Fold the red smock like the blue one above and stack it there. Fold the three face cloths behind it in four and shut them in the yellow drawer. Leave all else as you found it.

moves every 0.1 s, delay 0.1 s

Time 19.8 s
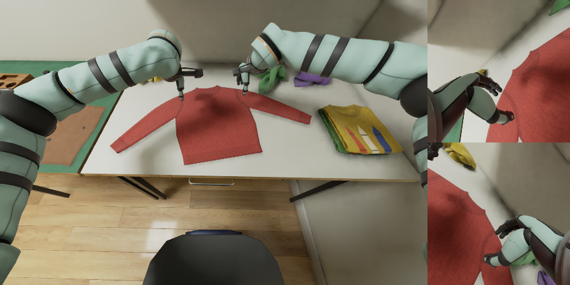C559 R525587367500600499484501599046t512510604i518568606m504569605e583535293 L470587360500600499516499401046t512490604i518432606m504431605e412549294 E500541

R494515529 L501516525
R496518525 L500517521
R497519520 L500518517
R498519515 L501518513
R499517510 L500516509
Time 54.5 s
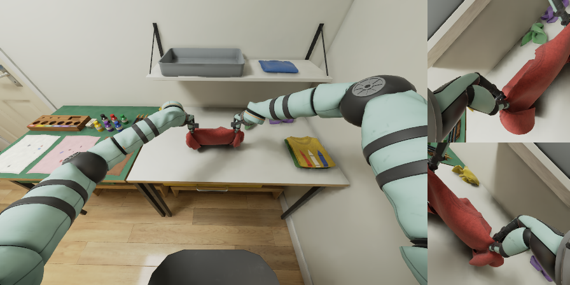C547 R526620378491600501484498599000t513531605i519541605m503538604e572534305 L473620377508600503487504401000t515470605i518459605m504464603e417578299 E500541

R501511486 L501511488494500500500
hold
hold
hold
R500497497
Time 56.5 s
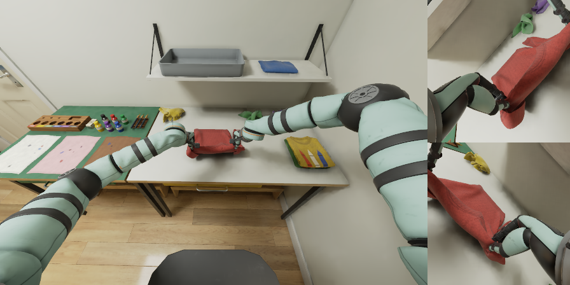C547 R526631366493600494487505599000t513531605i519541605m503538604e573538306 L473631366505600505488506401000t515470604i518459605m504464603e411588291 E500541

R500517481501502498500 L501518479511498502500
R500517481501503498500 L501517479512497502500
R500517481501504498500 L501517480512497501500
R500516481502504498500 L500517481513496499500
R500515482502505497500 L500516482514495499500e501521478
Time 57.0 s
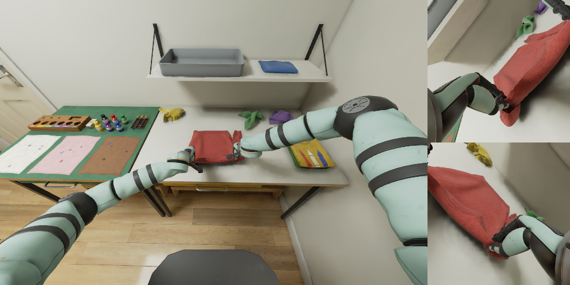C547 R526641356496600497492503600000t513531605i519541605m503538604e574544306 L473642356502596527492527404000t515470604i518459605m504464603e408600280 E500541

R499515483502505497500 L501514484513496500500
R499513485501504498500 L500512486511497500500
R500510488501503499500 L500509488508497499500
R501506492 L501505493
L500501497501500500500
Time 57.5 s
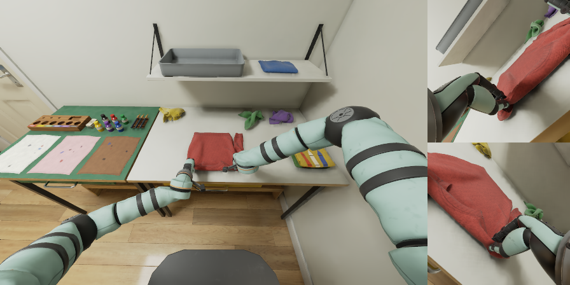C547 R526649348500600500500500600000t513531605i519541605m503538604e572550307 L473649348501588547499547412000t515470604i518459605m504464603e409610269 E500541

L500499499
R500498500
hold
hold
L500499500
L500500501
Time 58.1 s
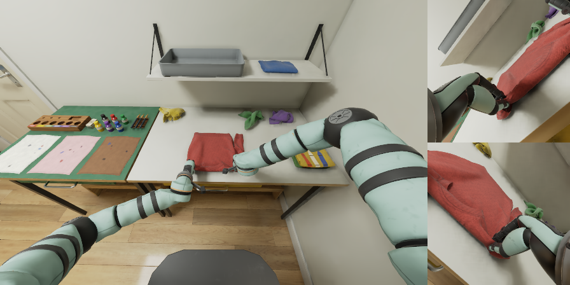C547 R526650348500600500501500600000t513531605i519541605m503538604e572550307 L473650348501588547499547412000t515470604i518459605m504464603e409610269 E500541

hold
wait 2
Rt505537477i495474484m501490493 Lt503463478i495526484m501508494
Rt502519491i498493496m500504499 Lt500481491i498508495m500494500
Rt500494499i500515501m500519501 Lt498506499i500486500m499479502
Rt499484500i499517500m500522501 Lt498515500i500482500m500476502
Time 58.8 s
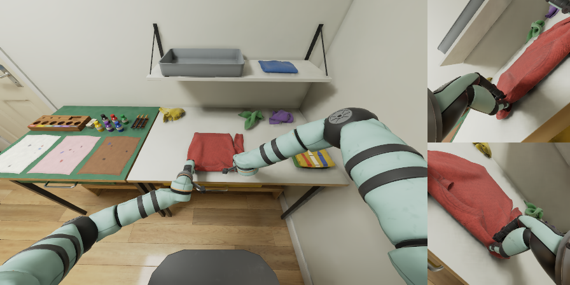C547 R526650348500600500501500600000t513532604i518543606m504540604e572550307 L473650348501588547499547412000t515469604i518457605m504461603e409610269 E500541

Rt499480501i499522499m500521501 Lt498519500i500477499m500478501
Rt499485501i499515499m500513500 Lt499515501i500484500m500486500
Rt500494500i500507500m500506500 Lt499506500i500493500m500494500
Rt500499500
Ri500499500 Lt500499500i500502500
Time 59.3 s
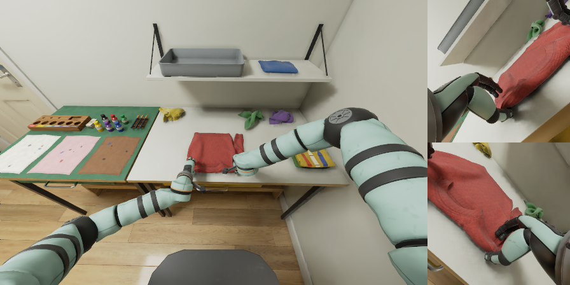C547 R526650348500600500501500600038t512514604i518565605m503564605e572550307 L473650348501588547499547412038t512486604i518435605m503436605e409610269 E500541

Ri500499500
Li500501500
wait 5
R501491496 L499492496
R503482492 L499484493
R506478491 L497480492
R509476492 L495478492
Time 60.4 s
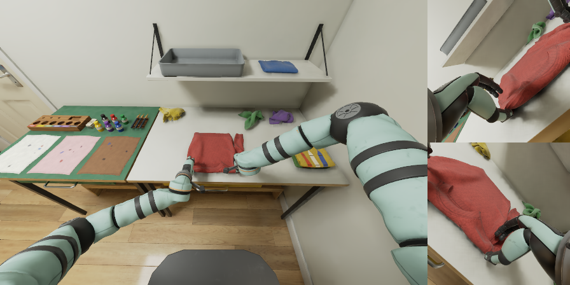C547 R527645346500600500501500600037t512514604i518564605m503564605e574547306 L473646346501588547499547412036t513485604i518436605m503436605e408610268 E500541

R514476494499500500500 L492477494496499500500e490492503
R520478497498500500500 L488477497492499500500
R524479499 L485477499490500501500
R526479499498500499500 L484477500489500501500
R527479499 L483477500488500500500
